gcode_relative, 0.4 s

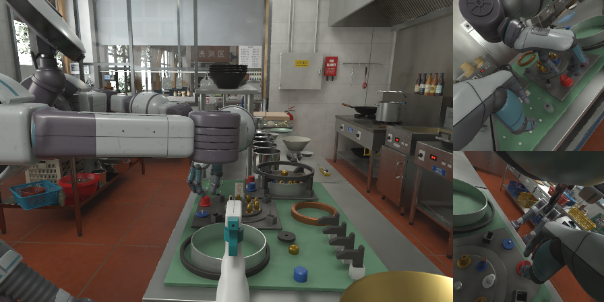R 552 207 83, -2 0 -100, -91 -41 2, 22, tips 24 34 153, 31 76 154, 5 78 153. L 552 374 108, 3 -1 -100, -90 44 -3, 22, tips 21 -29 154, 22 -88 155, 9 -54 93. Camera 529 -849 466, 9 97 -22, 100 -9 1

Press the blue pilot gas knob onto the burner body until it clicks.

T1 G91 G1 X39.4 Y-78.6 Z25.3 A-0.1 B0.3 C4.8 S42.4
T1 M100 (thumb) -2.1 -9.6 0.1
T1 M100 (index) -1.1 13.7 1.3
T1 M100 (middle) 1.1 13.9 1.5
T2 G91 G1 X-1.6 Y-33.5 Z-34.4 A-0.6 B-0.9 C-8.4 S22.5
